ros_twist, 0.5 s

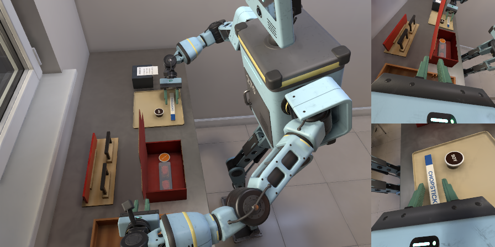R 386 -324 826, 10 77 -63, 99 -13 0, 44. L 579 319 1008, -9 -86 -50, -100 10 1, 22. Base. Camera 530 771 1841, -13 -67 -73, -98 20 0

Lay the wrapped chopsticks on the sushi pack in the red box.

right_twist: {linear: {x: 0.000, y: -0.002, z: 0.000}, angular: {x: 0.00, y: 0.00, z: 0.00}}
right_gripper: {position: 0.019}
left_twist: {linear: {x: 0.000, y: 0.000, z: 0.000}, angular: {x: 0.00, y: 0.00, z: 0.00}}
left_gripper: {position: 0.022}
cmd_vel: {linear: {x: 0.000, y: 0.000}, angular: {z: 0.000}}
